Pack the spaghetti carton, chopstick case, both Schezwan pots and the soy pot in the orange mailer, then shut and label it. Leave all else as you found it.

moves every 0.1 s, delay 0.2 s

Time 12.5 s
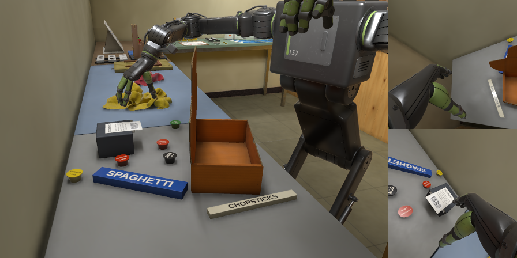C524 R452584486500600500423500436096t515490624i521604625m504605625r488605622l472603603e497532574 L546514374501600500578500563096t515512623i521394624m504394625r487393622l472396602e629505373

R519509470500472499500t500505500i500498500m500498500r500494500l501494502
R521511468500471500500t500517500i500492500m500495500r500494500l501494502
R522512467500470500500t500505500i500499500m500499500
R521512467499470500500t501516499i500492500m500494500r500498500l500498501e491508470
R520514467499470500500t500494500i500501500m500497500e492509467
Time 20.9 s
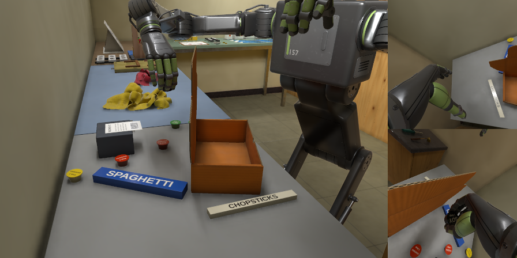C524 R481556444506600498542496409028t515524624i521567625m504567625r488561622l473563609e487528535 L546514374501600500578500563096t515512623i521394624m504394625r487393622l472396602e630505373

R515446503499505498500
R521450503499507498500
R532461503500509499500
R541473503500510501500
R549489501501511502500t500510498
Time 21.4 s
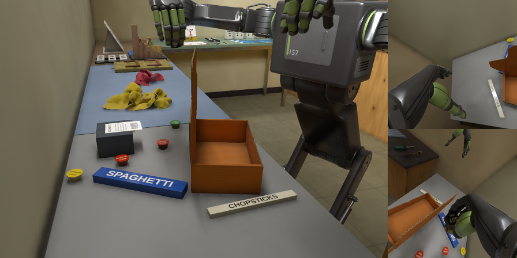C524 R489528446511599496532493405028t515524624i521567625m504567625r488561622l473563609e487516535 L546514374501600500578500563096t515512623i521394624m504394625r487393622l472396602e630504373

R553505500501512502500e502489507
R551519499502513503500
R546528498502513503500
R537538497503513503500
R527546497503513502500
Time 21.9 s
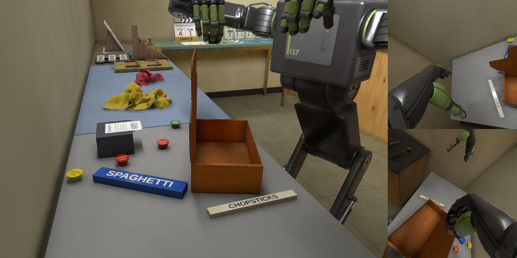C524 R515529445504600497511496401028t515524624i521567625m504567625r488561622l473563609e488509539 L546514374500600500578500563096t515512623i521394624m504394625r487393622l472396602e630504373

R514550498503513501500
R504553499502513500500e498514493
R498554501501513500500e497520497
R495553503501513500500e497525497
R497553505501514500500e498527495
